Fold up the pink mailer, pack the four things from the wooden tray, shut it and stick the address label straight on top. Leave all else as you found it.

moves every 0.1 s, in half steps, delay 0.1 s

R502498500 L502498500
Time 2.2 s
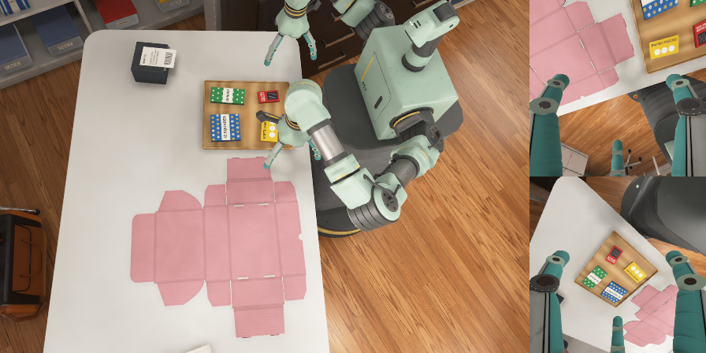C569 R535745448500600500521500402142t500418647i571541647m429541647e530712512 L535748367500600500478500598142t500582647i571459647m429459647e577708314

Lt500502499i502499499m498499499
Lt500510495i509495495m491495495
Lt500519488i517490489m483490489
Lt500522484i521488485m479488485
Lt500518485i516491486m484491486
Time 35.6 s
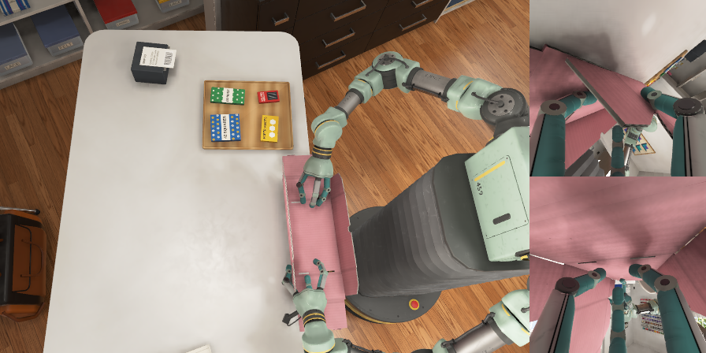C569 R560802345490562422580459457026t500478649i523509650m487508647e616755440 L552800291496553585403479508071t500546647i533477646m461477647e623770225

Lt500498499i520499500
Rt500502499i497499499 Li521499500
Li522498500
Lt500498500i522498499
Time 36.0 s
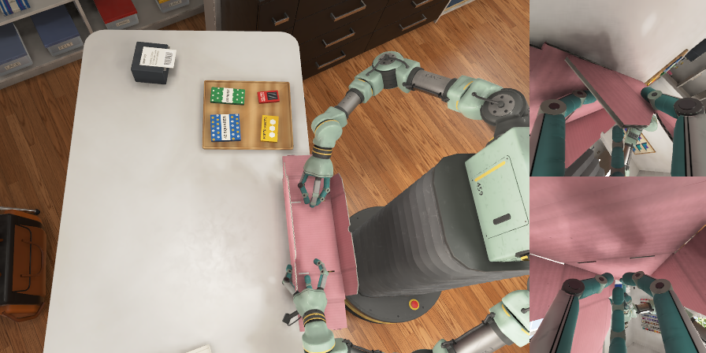C569 R560802346490562422580459457015t500485646i514508647m487508647e616755440 L552800291496553585403479508072t500546646i534478647m461477647e623770225

Li523498499
R502498500 Li523497499
Li524497499
Li524497498
Li525497498
L502514502i525497498
Li526497498
R500498504500498500500t500496500i503502500m497501500
R497492546504488500500t500488500i510506500m489506500 Li526497498
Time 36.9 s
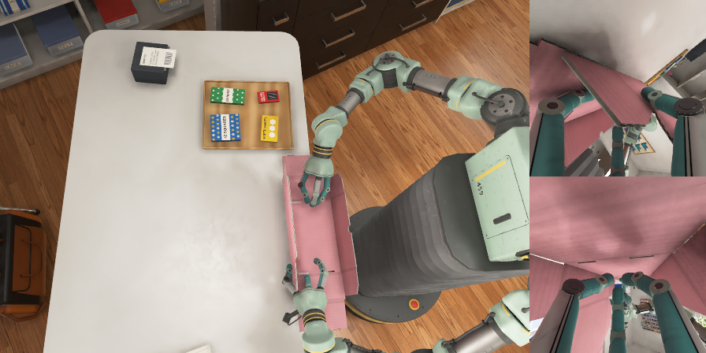C569 R560802346490561422580459457016t500484646i514508647m487508647e616755440 L552800291496553585402480508074t500546646i537477647m461477647e623770225

R493486598510476501500t500481500i517510500m483510500 Li527497497
R474484633512468501500t500476500i522513500m478513500
R452486635512466501500t500477500i521513500m478512500 Li528497497
R415496594508472503500
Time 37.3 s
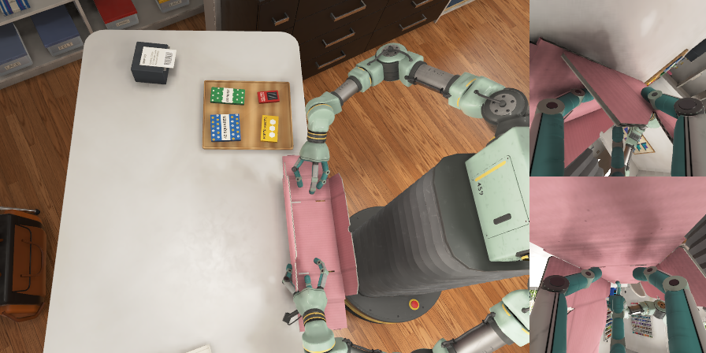C569 R557801364501566425586461467067t500458647i535521647m465521647e616748444 L552799291496553585402480508074t500546646i538477647m461477647e623770225

R385506544506482504500
R402508467504490504500 Li527497497
R445506402
R486502395i501500500
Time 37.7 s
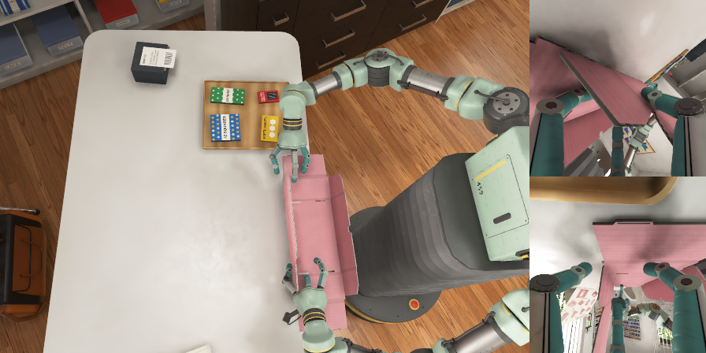C569 R542802365506567426589463474083t500451647i542525647m457525647e603747431 L552799291496553585402480508074t500546646i538477647m461477647e623770225

R503500430 Li528497497
R523496484498502500500
R549494516490500499500 Lt500498501
R573490519484500499500
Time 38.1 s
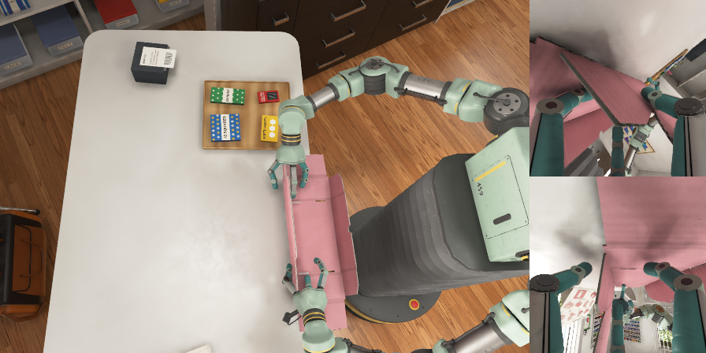C569 R545802357506567426589463474083t500450647i543525647m457525647e603749431 L552799291496553585402480508075t500546647i538477647m461477647e623770225

R586488508482500499500 Li529497497
R586488482484500499500
R579490460
R563492436 Lt500499499
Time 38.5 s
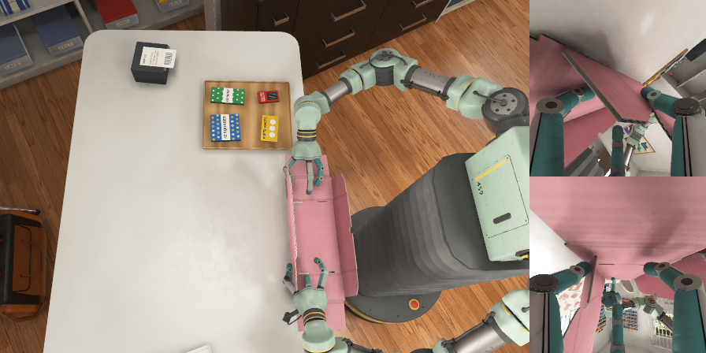C569 R558800357506560420589461477085t500449647i543525647m457525647e613751440 L552799291496553585402479508075t500546648i539478647m461477647e623770225

R544494421496500500500
R520498413t500502500
R498500410
R472502416
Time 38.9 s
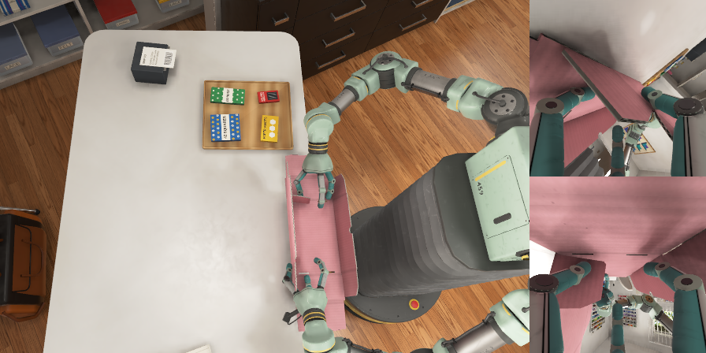C569 R563800344506559419589460478084t500449647i543525647m457525647e612755436 L552799291496553585403479509075t500546647i539478647m461477647e622770225

R453504424t500502500 Li529496497
R456504449 Lt500498499
Li529495497
R509496509
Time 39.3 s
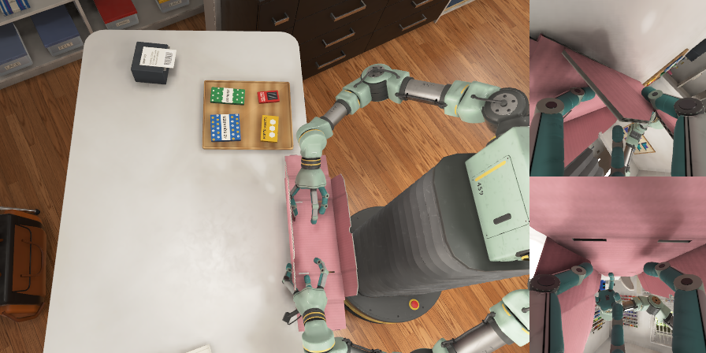C569 R557801334506559419589460478083t500452647i543525647m457525647e606756427 L552799291496553585402480508076t500548646i539478647m461477647e622770225

R539494539t500499500 Lt500496500
R549492570
R540494589t500498500 Lt500496500
R516494609
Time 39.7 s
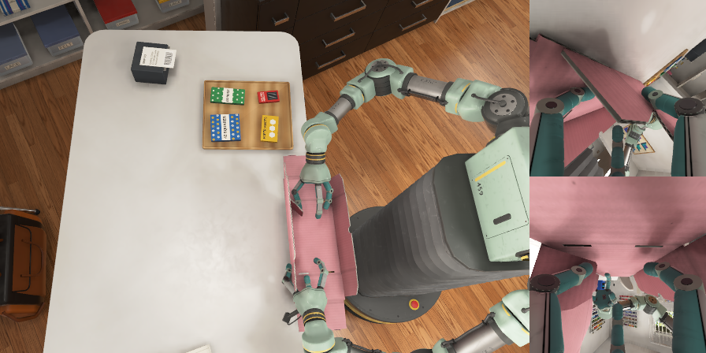C569 R563800343506559419589460478083t500451647i543525647m457525647e612755436 L552799291496553585402480508075t500546647i539478647m461477647e623770225

R499498626
R492500638 Li529494497
R498502640
R536508609
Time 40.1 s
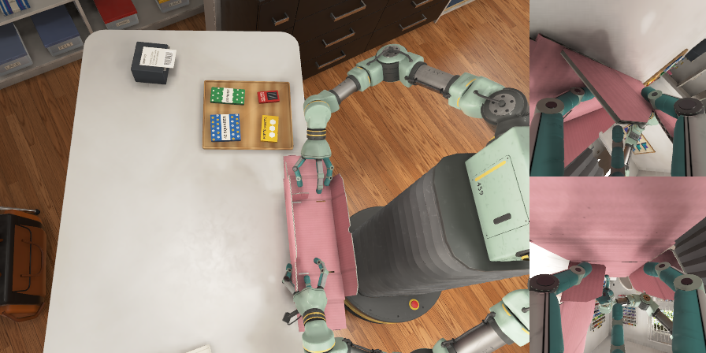C569 R562800365506559419589460478084t500450647i543525647m457525647e619750445 L552799291496553585402480508075t500546647i539478647m461477647e623770225

R580514564
R587514484
R564508414 Li529494497
R531502400
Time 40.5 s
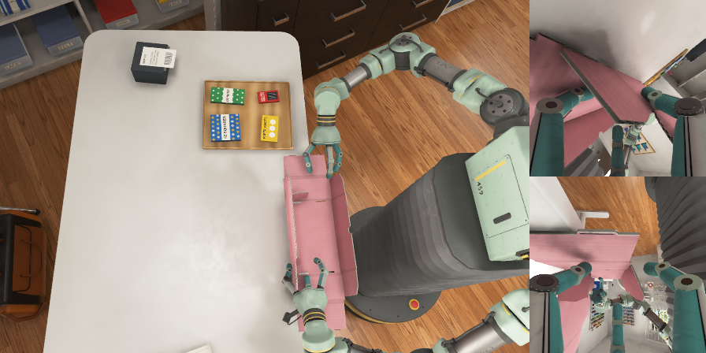C569 R574802368506559419589460478084t500450647i543525647m457525647e628749452 L552799291496553585403479508075t500546647i540478647m461477647e623770225

R509498430 Li529493497
R480494476
R452492505
R428486503
